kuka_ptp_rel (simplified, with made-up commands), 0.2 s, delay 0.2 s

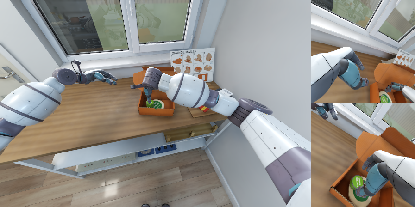R joints 79 27 -71 109 32 -88 66, 694 48 115, 0 0 -100, 99 11 0, 72, tips 21 12 153, 30 104 155, 6 105 155. L joints 49 58 -27 102 83 -47 57, 752 280 205, 8 -85 -52, -96 -20 19, 18, tips 21 -31 153, 23 -85 155, 8 -54 93. Torso joints 512. Base. Head 0 48. Camera 171 0 621, 67 0 -74, 0 -100 0

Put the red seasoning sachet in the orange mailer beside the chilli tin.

R: PTP_REL {A1 -0.98, A2 4.56, A3 1.96, A4 3.18, A5 0.48, A6 -1.38, A7 1.22}
R: GRIP(83.6)
R: SET_thumb({thumb_x 0.0, thumb_y -5.7, thumb_z 0.0})
R: SET_index({index_x 0.1, index_y 6.3, index_z 0.0})
R: SET_middle({middle_x 0.0, middle_y 5.2, middle_z 0.0})
L: PTP_REL {A1 0.07, A2 -0.05, A3 -0.09, A4 0.09, A5 -0.22, A6 -0.04, A7 0.21}
L: GRIP(18.4)
